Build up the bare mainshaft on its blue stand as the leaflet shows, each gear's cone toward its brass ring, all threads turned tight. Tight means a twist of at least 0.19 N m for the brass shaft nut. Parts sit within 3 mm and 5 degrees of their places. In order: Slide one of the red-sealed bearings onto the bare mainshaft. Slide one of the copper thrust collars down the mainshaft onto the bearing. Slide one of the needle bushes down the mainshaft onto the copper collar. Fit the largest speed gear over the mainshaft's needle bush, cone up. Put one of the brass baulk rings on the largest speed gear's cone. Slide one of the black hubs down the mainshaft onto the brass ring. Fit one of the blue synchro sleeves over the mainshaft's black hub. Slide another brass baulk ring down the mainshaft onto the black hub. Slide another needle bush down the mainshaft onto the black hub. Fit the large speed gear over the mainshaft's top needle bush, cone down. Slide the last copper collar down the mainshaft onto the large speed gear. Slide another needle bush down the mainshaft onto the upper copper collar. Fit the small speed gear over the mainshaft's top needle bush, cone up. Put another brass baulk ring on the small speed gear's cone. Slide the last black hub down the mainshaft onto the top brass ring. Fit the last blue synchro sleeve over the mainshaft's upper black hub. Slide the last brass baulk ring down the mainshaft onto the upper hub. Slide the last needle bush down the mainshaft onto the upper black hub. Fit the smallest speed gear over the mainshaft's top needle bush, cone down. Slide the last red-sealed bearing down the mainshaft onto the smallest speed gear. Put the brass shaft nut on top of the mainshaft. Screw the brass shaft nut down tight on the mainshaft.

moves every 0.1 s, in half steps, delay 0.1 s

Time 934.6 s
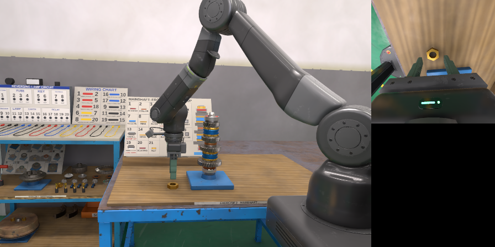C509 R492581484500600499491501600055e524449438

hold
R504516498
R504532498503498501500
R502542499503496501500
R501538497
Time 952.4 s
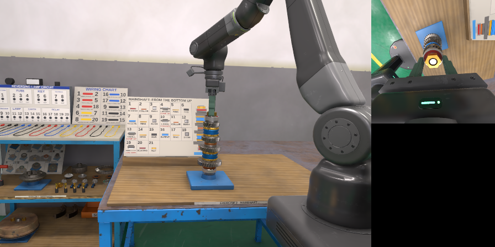C509 R526526500500600500505500600048e560423426

R503498496500386500500
R501498497500388500500
R502500499500388500500
R502500499498386501500
R502498499498386501500
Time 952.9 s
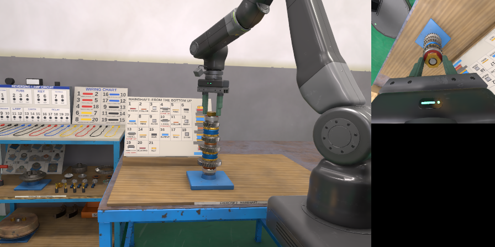C509 R526526500500600500411500545048e560423426

R501498497500386500500
R503498496500386500500
R503498496500386500500
R502498499500386500500
R502498499500386500500
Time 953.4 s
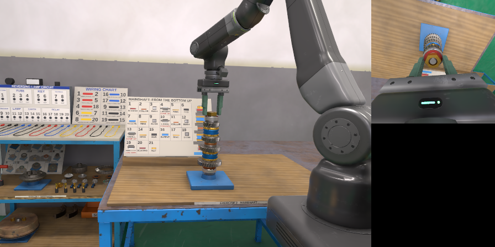C509 R526526500500600500411500454048e560423426

R502498499500388500500
R502500499501388502500
R501500497501386502500
R503498496500386500500
R503498496500394500500
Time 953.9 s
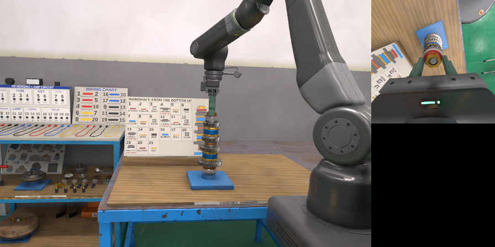C509 R526526500500600499505499400048e560423426

R502498499500432500500
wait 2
R503498496500500500460
R503498496500500500460
R502498499500500500460
hold
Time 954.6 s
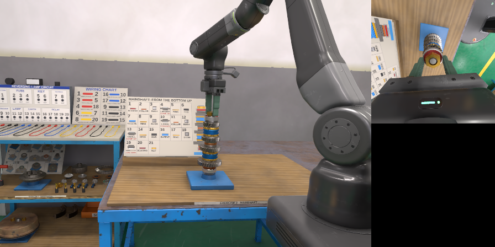C509 R526526500500600499535499406048e560423426

hold
R502498499503500501464
R502498499503508501500
R502500499500548500500
R502500499500588500500
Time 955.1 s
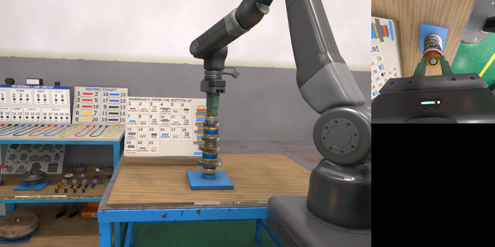C509 R526526500500600500533500406035e560423426

R502500499500610500500
R502500499500614500500
R502500499500614500500
R501500497500614500500
R501500497500614500500
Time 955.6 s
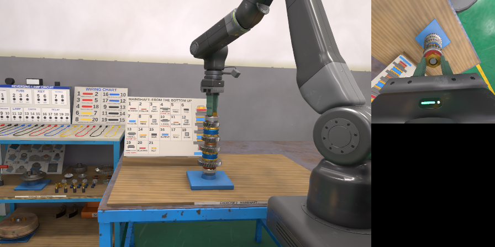C509 R526526500500600499435499424035e560423426

R501500497500612500500
R501500497500612500500
R501500497500614500500
R501500497500614500500
R501500497500614500500
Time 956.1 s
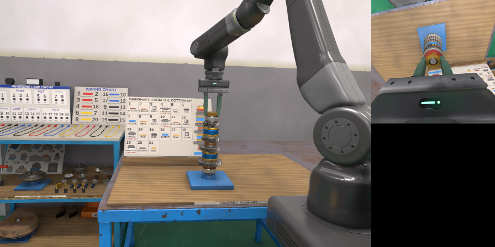C509 R526526500499600500402499518035e560423426

R501500497500614500500
R501500497500614500500
R501500497500614500500
R501500497500614500500
R501500497500614500500
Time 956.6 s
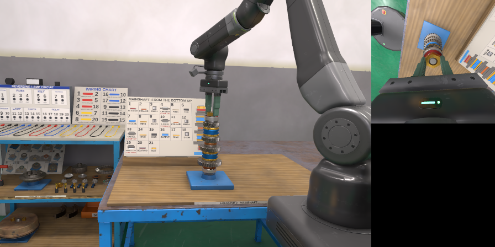C509 R526526500500600501466499594035e560423426

R501500497500614500500
R501500497500612500500
R502500499500606500500
R502500499500568500500
hold
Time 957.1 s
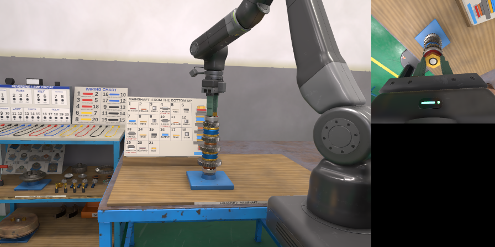C509 R526526500500600500560499580035e560423426

R502498499500504500500
hold
hold
R501498497500500500513
hold
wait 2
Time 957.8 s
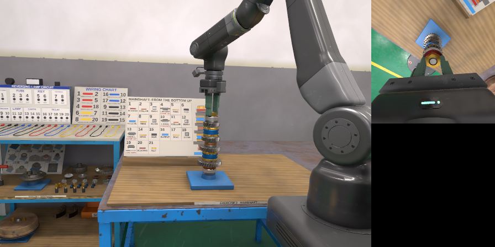C509 R526526500500600501563499577035e560423426

hold
R502500499
R502500499500492500500
R502498499500454500500
R502498499500412500500
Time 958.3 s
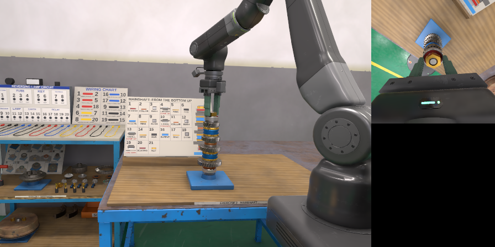C509 R526526500500600500562499579048e560423426

R502498499500390500500
R502498499500386500500
R503498496500386500500
R503498496500386500500
R501498497500386500500
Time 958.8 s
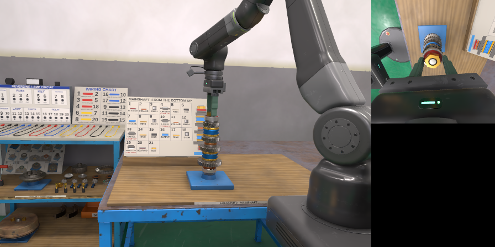C509 R526526500500600501463499593048e560423426

R502498499498388501500
R502500499498388501500
R502500499500386500500
R501498497500386500500
R503498496500386500500
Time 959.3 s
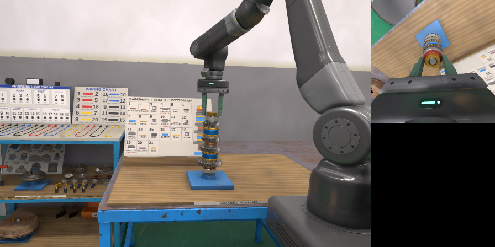C509 R526526500500600500401500515048e560423426

R504498498500386500500
R502498499500386500500
R502498499500386500500
R501500497500386500500
R503500496500388500500
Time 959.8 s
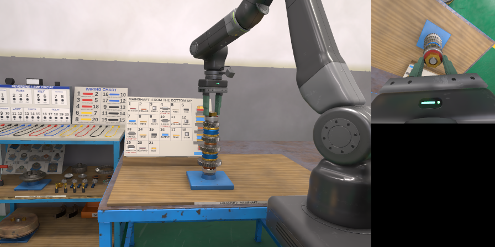C509 R526526500500600499438500422048e560423426

R501498497501388502500
R502498499501386502500
R504498498500394500500
R504498498500432500500
hold
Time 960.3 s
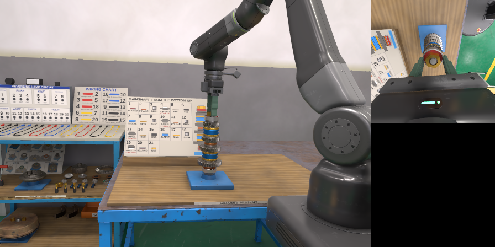C509 R526526500500600499530499405048e560423426

hold
R502500499500500500460
R501500497500500500460
R501498497500500500460
hold
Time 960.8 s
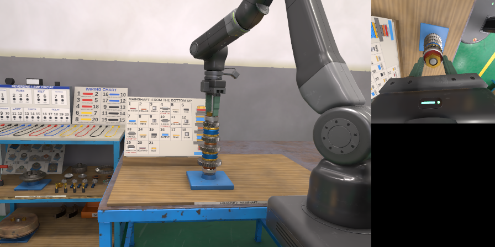C509 R526526500500600499535499406048e560423426

R502498499
R502498499500500500490
R502498499502508499490
R502498499500548500490
R502498499500588500500
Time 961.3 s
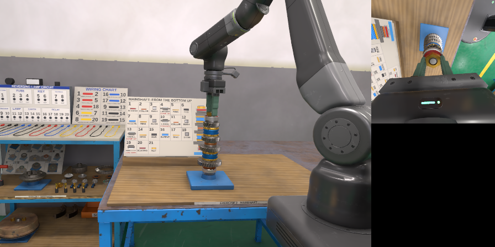C509 R526526500500600500529499404035e560423426

R502498499500608500500
R502498499500614500500
R502498499500614500500
R502498499500614500500
R501498497500614500500
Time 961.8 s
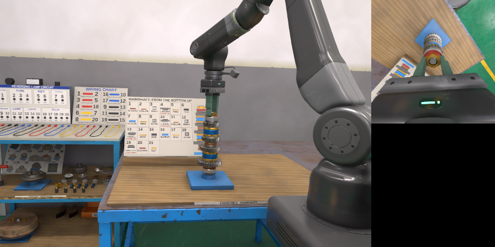C509 R526526500500600500435499424035e560423426

R501498497500614500500
R501498497500614500500
R501498497500614500500
R501498497500614500500
R501498497500614500500
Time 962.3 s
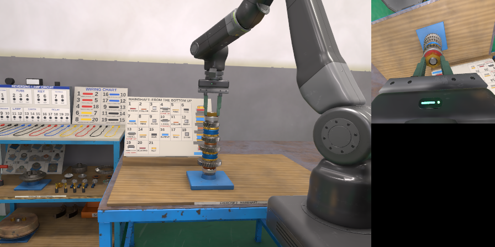C509 R526526500500600500402499518035e560423426

R501498497500614500500
R501498497500614500500
R501498497500612500500
R501498497500612500500
R501498497500614500500
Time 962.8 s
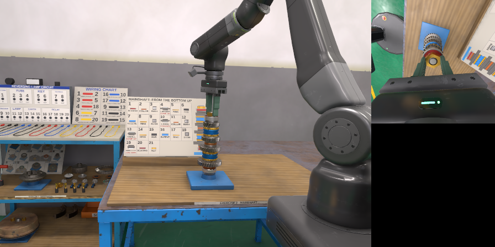C509 R526526500500600501476499597035e560423426

R499498498500614500500
R499498498500614500500
R499498498500606500500
R500498500500568500500
R500498500500526500500
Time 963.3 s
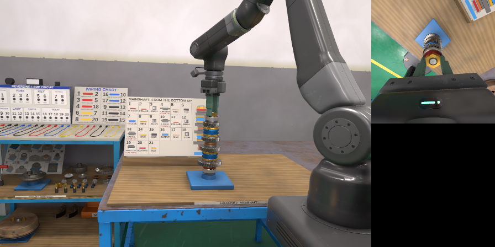C509 R526527500500600500562499579035e560423426

hold
hold
R500498500500498500513
hold
hold
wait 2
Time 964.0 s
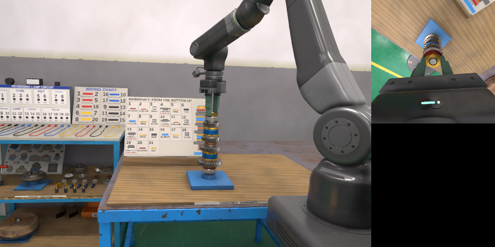C509 R526526500500600500563499577048e560423426

hold
R503500496500492500500
R503500496500454500500
R504498498500412500500
R502498499500390500500
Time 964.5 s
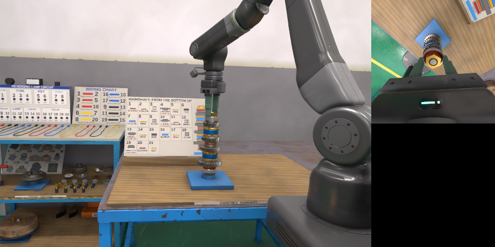C509 R526527500500600500544499590048e560423426

R502498499500388500500
R501498497500388500500
R501498497500386500500
R502498499498386501500
R502498499498386501500
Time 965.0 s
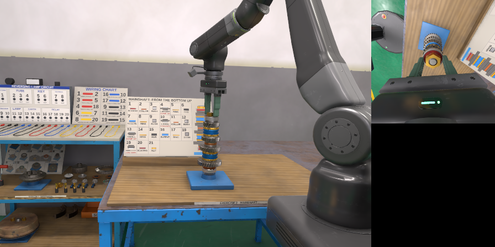C509 R526527500500600501445500583048e560423426

R504498498500386500500
R503498496500386500500
R501498497500386500500
R502500499500386500500
R502500499500386500500
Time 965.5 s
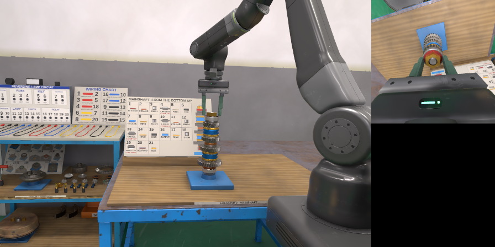C509 R526527500500600500401500483048e560423426

R503498496500388500500
R501498497500388500500
R502498499500386500500
R502498499500386500500
R504498498500386500500
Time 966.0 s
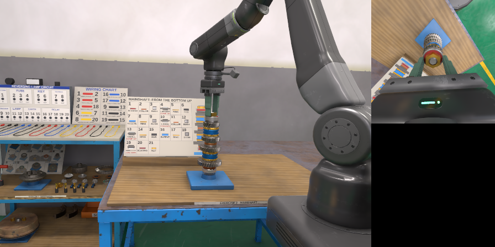C509 R526527500500600500455500411048e560423426

R503498496500386500500
R501498497500394500500
R502498499500434500500
R502500499501476502500
R502500499501496502500
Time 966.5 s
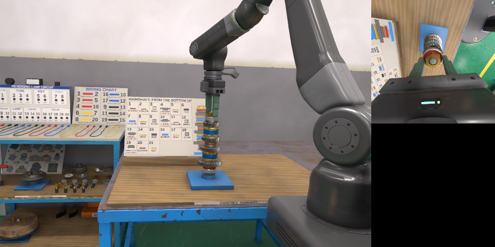C509 R526527500500600500535500406048e560423426

R503498496500500500460
R503498496500500500460
R502498499500500500460
R502498499
hold
R502498499500500500490
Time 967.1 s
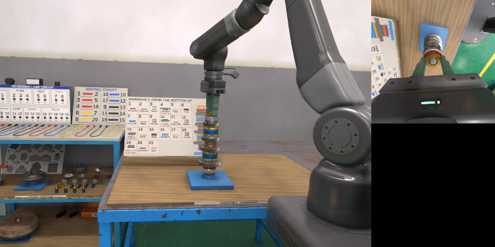C509 R526527500500600500535500406035e560423426

R502498499500508500490
R502498499500546500490
R502498499500586500500
R502498499500604500500
R502498499500608500500
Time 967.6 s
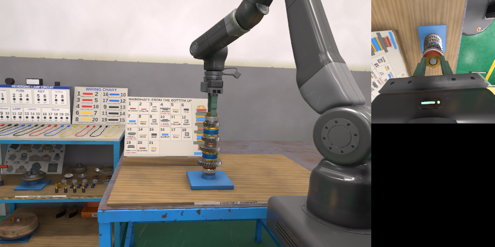C509 R526527500500600499494499400035e560423426

R502498499500610500500
R501498497500610500500
R501498497500608500500
R501498497500608500500
R501498497500610500500
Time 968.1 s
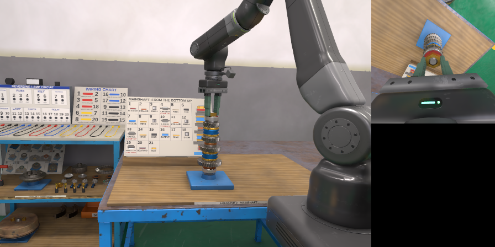C509 R526527500500600500413499451035e560423426

R501498497500610500500
R501498497500608500500
R501498497500608500500
R501498497500610500500
R501498497500610500500
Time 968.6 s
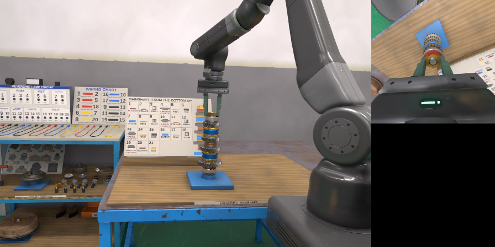C509 R526527500500600500412499547035e560423426

R501498497500608500500
R501498497500608500500
R501498497500610500500
R501498497500606500500
R501498497500592500500
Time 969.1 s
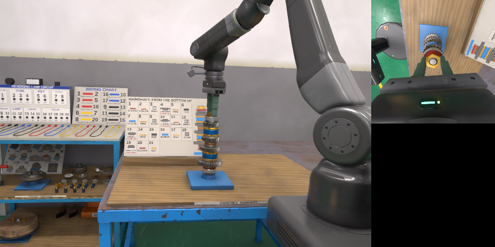C509 R526527500500600501493499600035e560423426

R501498497500574500500
R502498499500558500500
R502498499500544500500
R502498499500526500500
hold
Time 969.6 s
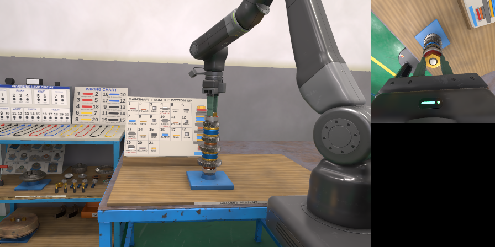C509 R526527500500600500544500590036e560423426

hold
R499498498500506500520
hold
hold
R500498500501504502500
hold
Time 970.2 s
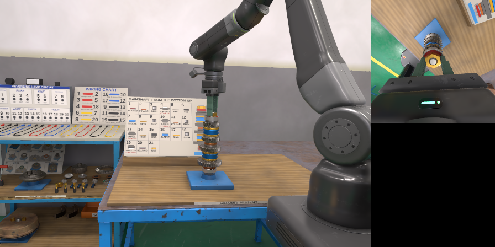C509 R526527500501600500546500589048e560423426

hold
R503496496
R503482496
R503462496
R502438499
